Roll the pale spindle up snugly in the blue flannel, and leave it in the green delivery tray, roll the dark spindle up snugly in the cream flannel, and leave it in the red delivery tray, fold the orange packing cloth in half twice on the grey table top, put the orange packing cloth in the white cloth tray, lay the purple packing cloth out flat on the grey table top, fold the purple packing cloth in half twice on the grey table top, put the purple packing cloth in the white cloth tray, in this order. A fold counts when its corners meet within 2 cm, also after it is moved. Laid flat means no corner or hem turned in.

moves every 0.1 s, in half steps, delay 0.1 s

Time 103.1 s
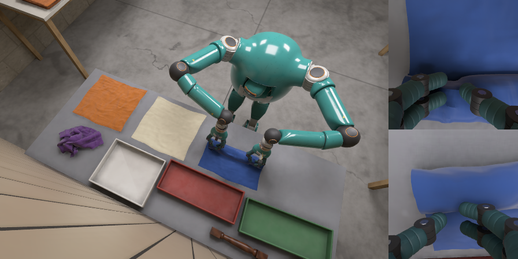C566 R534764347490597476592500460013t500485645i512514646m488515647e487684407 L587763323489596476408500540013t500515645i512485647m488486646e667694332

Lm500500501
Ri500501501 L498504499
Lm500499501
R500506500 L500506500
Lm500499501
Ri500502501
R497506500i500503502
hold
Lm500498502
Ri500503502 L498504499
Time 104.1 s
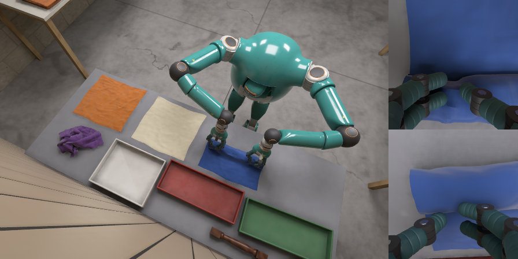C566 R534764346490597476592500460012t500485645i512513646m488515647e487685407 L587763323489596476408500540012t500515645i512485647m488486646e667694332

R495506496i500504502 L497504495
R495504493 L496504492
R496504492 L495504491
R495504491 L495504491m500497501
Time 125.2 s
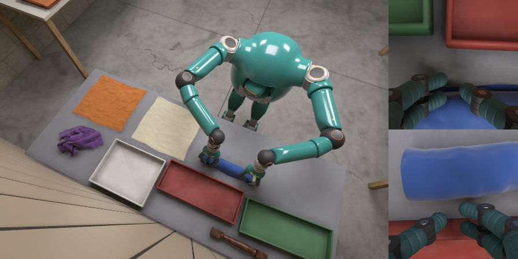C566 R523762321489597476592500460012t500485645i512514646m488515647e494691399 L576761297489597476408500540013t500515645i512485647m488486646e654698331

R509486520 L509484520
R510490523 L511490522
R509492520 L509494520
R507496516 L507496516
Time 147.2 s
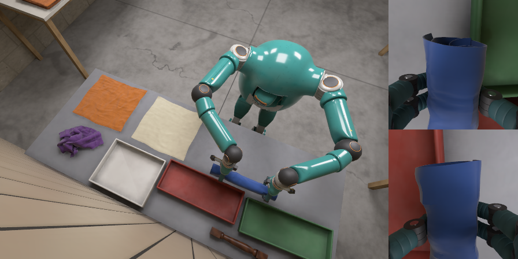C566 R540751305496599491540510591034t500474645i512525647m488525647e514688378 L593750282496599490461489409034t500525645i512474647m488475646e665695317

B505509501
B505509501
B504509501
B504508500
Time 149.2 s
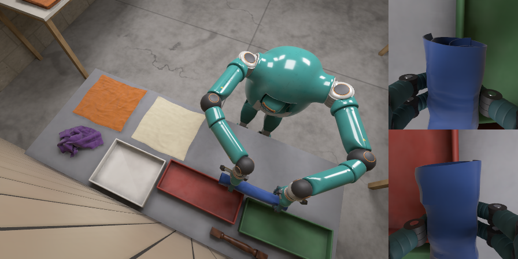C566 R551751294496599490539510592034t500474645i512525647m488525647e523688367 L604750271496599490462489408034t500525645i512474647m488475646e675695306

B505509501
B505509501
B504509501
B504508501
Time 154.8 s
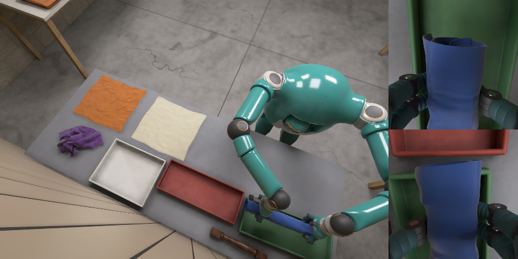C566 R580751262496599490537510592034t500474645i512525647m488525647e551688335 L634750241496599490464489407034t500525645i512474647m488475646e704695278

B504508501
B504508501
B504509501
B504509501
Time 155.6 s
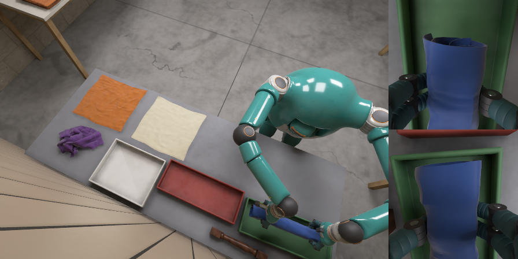C566 R585751256496599490537510592034t500474645i512525647m488525647e556688329 L639750235496599490464489407034t500525645i512474647m488475646e709695272

B504507501
B503506500
B502505500
B502504500
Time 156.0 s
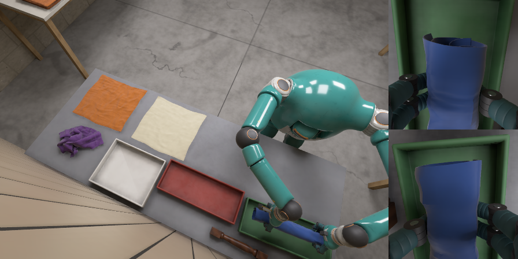C566 R588751253496599490537510592034t500474645i512525647m488525647e559688326 L642750232496599490464489407034t500525645i512474647m488475646e712695269

hold
B501501500
B501502500
B502504501
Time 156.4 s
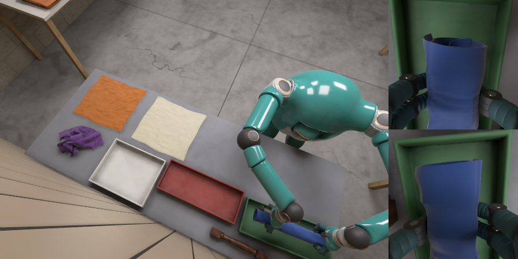C566 R589751252496599490537510592034t500474645i512525647m488525647e560688325 L643750231496599490464489407034t500525645i512474647m488475646e713695268

B503506501
B503507501
B503506500
hold
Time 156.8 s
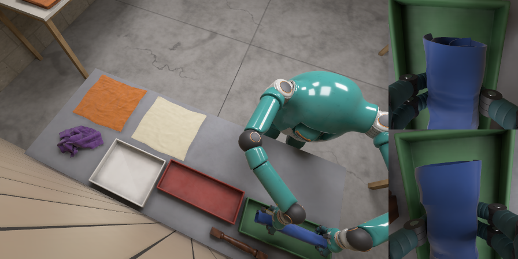C566 R591751250496599490536510593034t500474645i512525647m488525647e562688323 L645750229496599490464489407034t500525645i512474647m488475646e715695267

hold
hold
hold
hold
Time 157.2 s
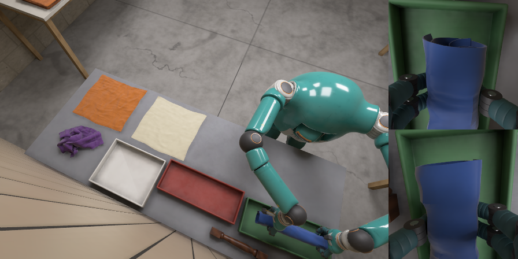C566 R592751250496599490536510593034t500474645i512525647m488525647e562688322 L646750229496599490464489407034t500525645i512474647m488475646e715695266

R498502499 L498502499
R495506496 L495506496
R494510495 L494510495
R492512494 L492512494
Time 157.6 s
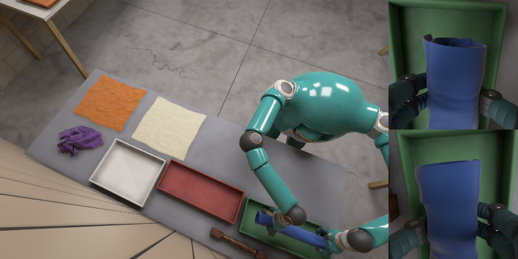C566 R591751249496599490536510593034t500474645i512525647m488525647e562688322 L645750229496599490464489407034t500525645i512474647m488475646e715695266

R491516492 L491516492
R489518491 L489520491
R492520491 L492520491
R495520493 L495520493
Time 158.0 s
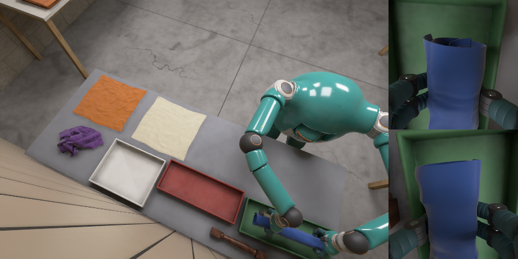C566 R589755248496599491536510593034t500474645i512525647m488525647e563690321 L643754227496599490464489407034t500525645i512474647m488475646e712697266

R497522495 L497522495
R497522495 L497522495
R498522496 L497522495
R500522497 L498522496
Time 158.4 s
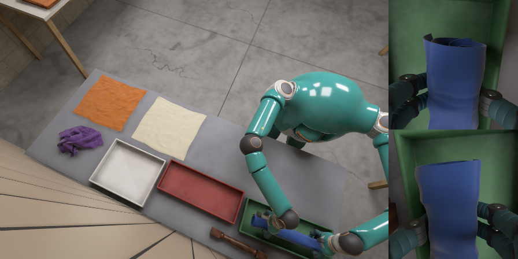C566 R588759246496599491536510593034t500474645i512525647m488525647e563693321 L642758226496599490464490407034t500525645i512474647m488475646e710700266

R500522500 L499522502
R502520504 L502520507
R506518512 L504518511
R507516516 L506516515
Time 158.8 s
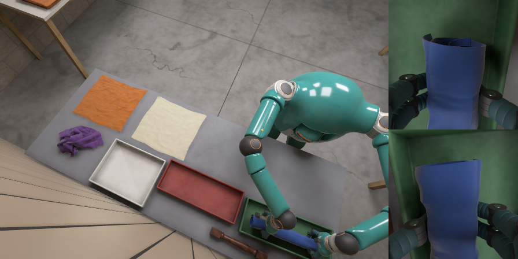C566 R588765246496599491536510593034t500474645i512525647m488525647e564696320 L642764226496599490464489407034t500525645i512474647m488475646e710702266

R507514513 L507516516
R506512512 L506514512
R505510509 L504508508
R502506507 L502504507
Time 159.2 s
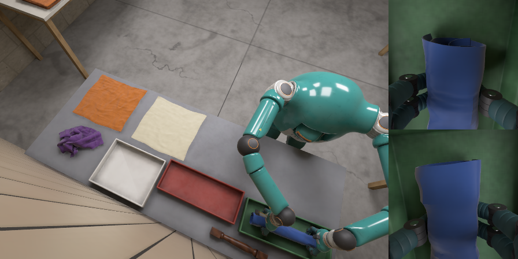C566 R589768249496599490536510593034t500474645i512525647m488525647e562697322 L644767228496599490464489407034t500525645i512474647m488475646e713704266

R502502504 L502502504
R502500501
hold
hold
hold
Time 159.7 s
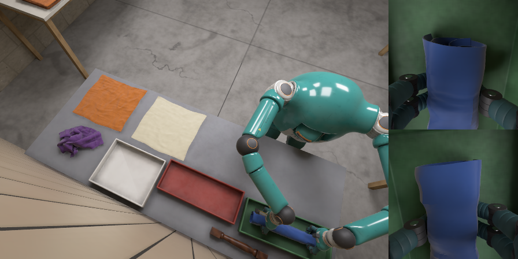C566 R590769250496599490536510593034t500474645i512525647m488525647e561698322 L644768229496599490464489407034t500525645i512474647m488475646e714704266

R500500500 L500500500
L500502500
R500502500 L500504500
R500504500 L499504502
R502504501 L500504503
R502504501 L500504503
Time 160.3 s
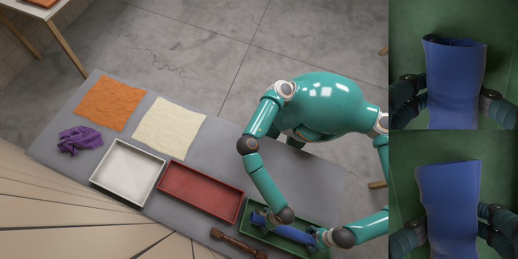C566 R590770250496599490536510593034t500474645i512525647m488525647e561698322 L644769229496599490464489407034t500525645i512474647m488475646e714704266

R502506501e500496500 L500504500
R502506501 L500506500
R502504501 L499506502
R502504501 L500504503
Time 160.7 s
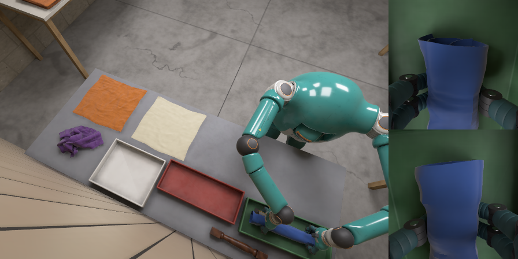C566 R590771250496599490536510593034t500474645i512525647m488525647e561698322 L644770230496599490464489407034t500525645i512474647m488475646e714705266

R502506501 L500506503
R500498500 L500498500
Lm500513497
hold
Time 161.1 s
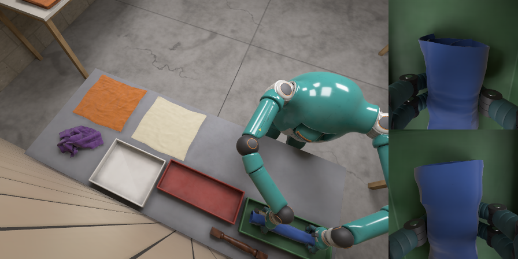C566 R590771251496599490536510593034t500474645i512525647m488525647e561698322 L644770230496599490464489407034t500526645i512474647m488475646e714705266

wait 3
Rt500515496i500489497m500489497 Lt500486496i500512497m500511497
Rt500504499i500499499m500499499 Lt500497499i500502499m500501499
Rt500490500i500511500m500511500 Lt500511500i500490500m500489500
Rt500484500i500516500m500516500 Lt500517500i500484500m500484500
Rt500483500i500515500m500516500 Lt500517500i500485500m500485500
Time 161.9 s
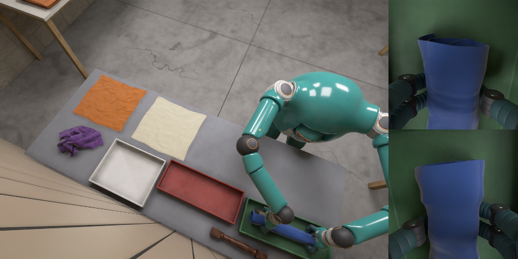C566 R590771250496599490536510593043t500470645i512530647m488530647e561698322 L644770230496599490465489407043t500530645i512470647m488470646e714705266

Rt500490500i500509500m500509500 Lt500509500i500491500
Rt500497500i500503500m500503500 Li500497500m500497500
hold
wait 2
R500490500 L500490500
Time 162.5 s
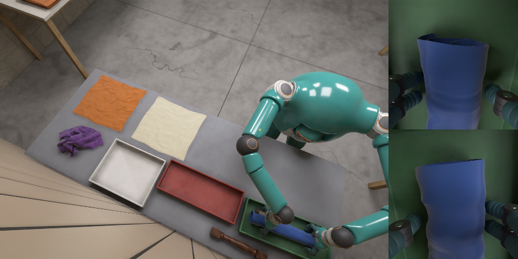C566 R590771250496599490536510593067t500457645i512541647m488541647e561698322 L644770230496599490465489407067t500543645i512459647m488458646e714705266

R502476501 L500478500
R500460503 L500462500
R500450503 L502454501
R500446503 L500446503
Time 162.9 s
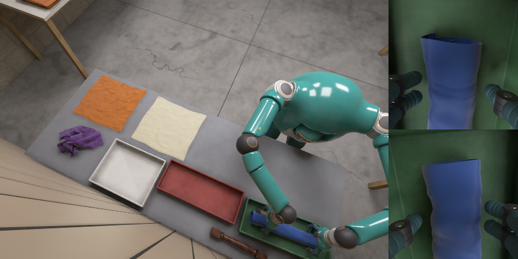C566 R590765251496599490536511593067t500457645i512541647m488541647e560695322 L644764230496599490465489407067t500543645i512459647m488458646e714703266

R502448501t500501500 L502444504
R499458502t500505500i500497500m500497500 L503448505
R496466502500502500500t500503500 L505452509
R490474502t500504500i500497500m500497500 L511456519
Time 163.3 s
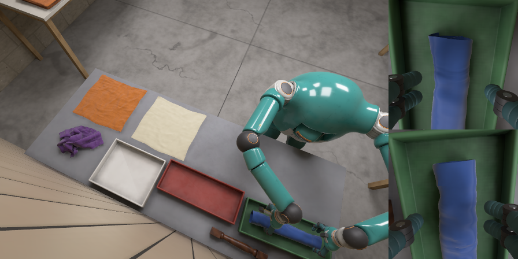C566 R590755251496599490536511593065t500459645i512541647m488541647e560690323 L645754231496599490465489407067t500543645i512459647m488458646e715697266

R486476501501502498500t500508499i500493499m500493499 L516454525
R482476503503502500500t500502500i500499500m500499500e496484505 L520458532
R476478504t500506499i500495499m500495499e492482509 L524460537
R471482505500502500500t500500501i500498500m500498500 L529464544
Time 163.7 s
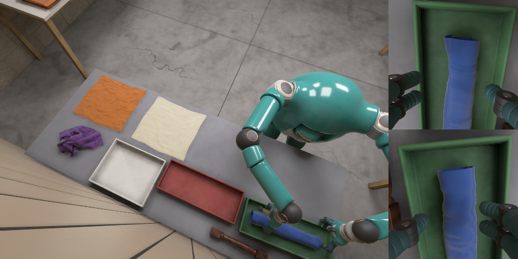C566 R587749252497600491538509592054t500465645i512536646m488536646e559687324 L648743237496599490465489407067t500543645i512459647m488458646e720693266

R468484505500502500500t500504500i500497500m500497500 L532466549
R465488505t500500501i500498501m500498501 L537470556
R461488504500502500500t500504499i500497500m500497500 L539472560
R462492505501502498500t500501500m500497500 L538478559
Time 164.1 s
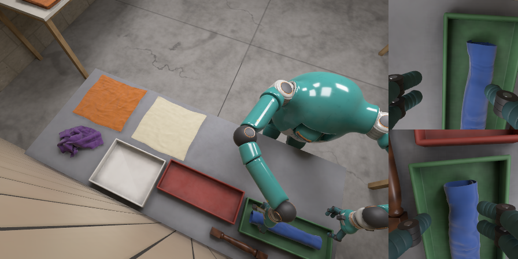C566 R579746253496600491539509592048t500467646i512533647m488533647e556686327 L656736248496599489465489407067t500543645i512459647m488458646e729689268

R465496505501502498500t500504500i500497500 L534484553
R473498501t500500501 L526488541
R482500501t500503500i500498500m500497500 L519494528
R489500501t500499500i500499500m500499500 L511498514
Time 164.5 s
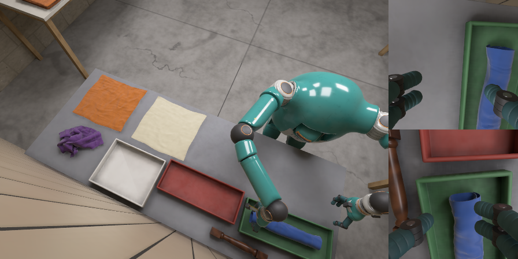C566 R573745254497600492540509591043t500470646i512530646m488531646e553686329 L662732258496599489465488407067t500543645i512459647m488458646e737686270

Ri500501500 L503500505
Ri500501500
hold
B500500501
B500496508
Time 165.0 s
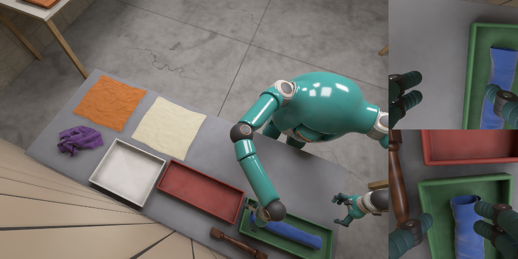C566 R572745254497600492540509591043t500469645i512530646m488530646e553686330 L663732260496599490465489407067t500543645i512459647m488458646e739686270

B500488521
R499500502500502500500 B500480536
R496502502 B500474547
B500470554
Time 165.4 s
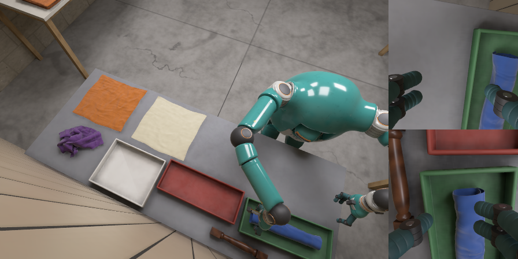C566 R576745250497600492535509593043t500469645i512530646m488530646e552686325 L667733261496599490470489405067t500543645i512459647m488458646e741686276

B500469556
B501471554
B501475546
R501500498 B500481535
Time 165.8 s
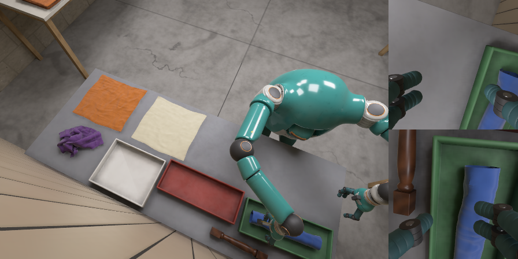C566 R585745242498600492522509597043t500469645i512530646m488530646e551686311 L673732266498599489484489402067t500543645i512459647m488458646e746686294

B500489521
hold
hold
hold
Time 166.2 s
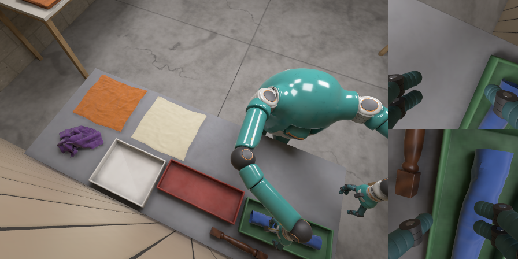C566 R592745237499600491513509599043t500469645i512530646m488530646e552686304 L677732269499599489493489401067t500543645i512459647m488458646e747686302

hold
hold
hold
hold
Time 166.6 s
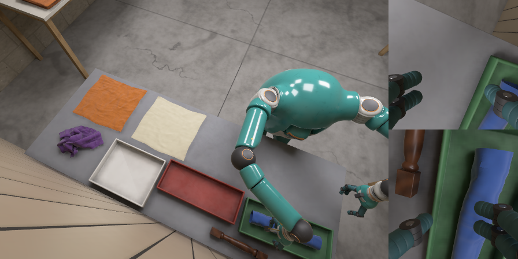C566 R592745237499600491513509599043t500469645i512530646m488530646e552686304 L678732269499599489493489401067t500543645i512459647m488458646e747686301

R491500498500502500500
R480500499500504500500
R467500496500508500500
R458502495502510501500
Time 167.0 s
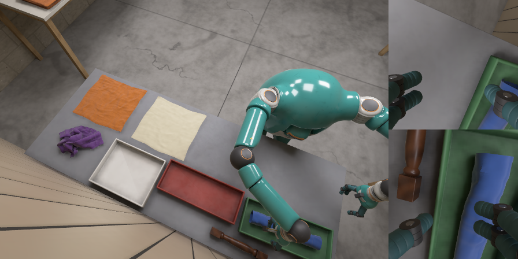C566 R590745237499600491514509599043t500469645i512530646m488530646e551686305 L678732269499599489493489401067t500543645i512459647m488458646e747686301

R451504491502512501500
R446506490502514501500
R445506489501516498500
R446508487501516498500
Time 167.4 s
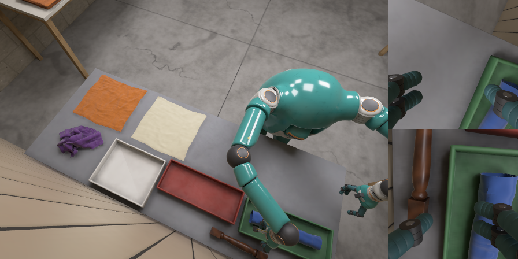C566 R578746235498600493524508597043t500469645i512530646m488530646e548687306 L678732269499599489493489401067t500543645i512459647m488458646e747686301

R449510484500514500500
R451512481502512501500
R452516479500510500500
R457522480500510500500e507508495
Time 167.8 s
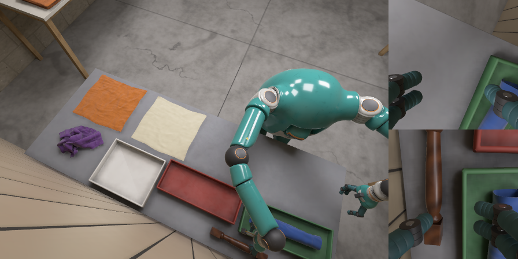C566 R567748232498600494534506594043t500469645i512530646m488530646e547689307 L678732269499599489493489401067t500543645i512459647m488458646e747686301

R461526479500508500500
R468524479500508500500
R477520484
R483514489497504500500
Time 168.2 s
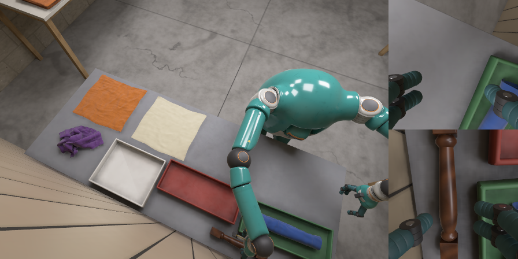C566 R560753228498600494539506592043t500469645i512530646m488530646e549692305 L678732269499599489493489401067t500543645i512459647m488458646e747686301

R491508495
hold
hold
hold
R501504498
